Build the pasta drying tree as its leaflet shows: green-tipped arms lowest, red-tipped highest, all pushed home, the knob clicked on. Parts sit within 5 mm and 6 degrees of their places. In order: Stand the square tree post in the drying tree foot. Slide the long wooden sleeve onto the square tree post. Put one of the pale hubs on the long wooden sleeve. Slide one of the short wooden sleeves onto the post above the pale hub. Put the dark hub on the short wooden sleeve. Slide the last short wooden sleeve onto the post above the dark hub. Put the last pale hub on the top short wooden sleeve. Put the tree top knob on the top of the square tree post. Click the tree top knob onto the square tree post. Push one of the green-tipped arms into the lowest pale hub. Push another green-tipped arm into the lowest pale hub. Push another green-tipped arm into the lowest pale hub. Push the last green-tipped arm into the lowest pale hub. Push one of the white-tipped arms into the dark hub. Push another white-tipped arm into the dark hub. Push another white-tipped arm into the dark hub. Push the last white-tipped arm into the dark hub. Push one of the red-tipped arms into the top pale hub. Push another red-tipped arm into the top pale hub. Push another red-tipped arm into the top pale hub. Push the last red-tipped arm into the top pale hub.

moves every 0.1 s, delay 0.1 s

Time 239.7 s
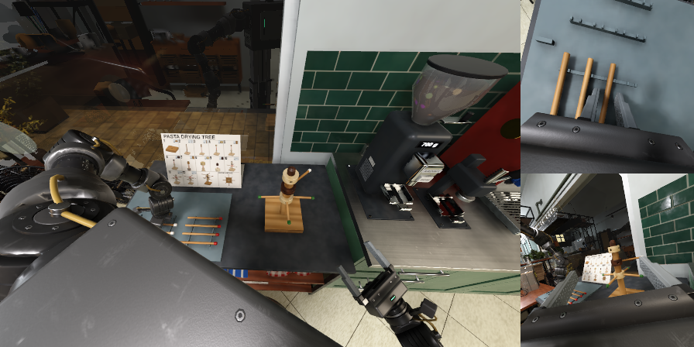C548 R560629289449476583585500553110e629609190 L374698343458591502504500600028e378577334

hold
L501500500
hold
hold
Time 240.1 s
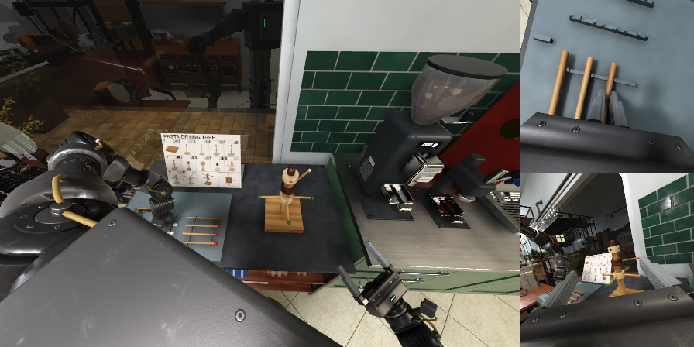C548 R560629289449476583585500553110e629609190 L374699343458591502504500600009e379578335

L500500500
L500496500
L501491500
L504484501500504500500
L508479503500509500500
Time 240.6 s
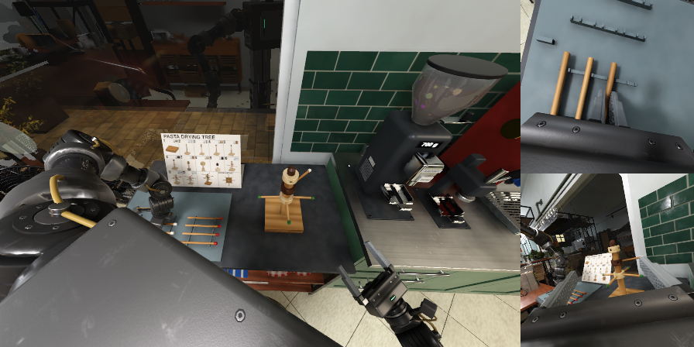C548 R560629289449476583585500553110e629609190 L374696343458591502505500600009e378577334

L516477507499516500500e491489495
L523479510499523501500
L531481512499530501500
L536484514499534501500
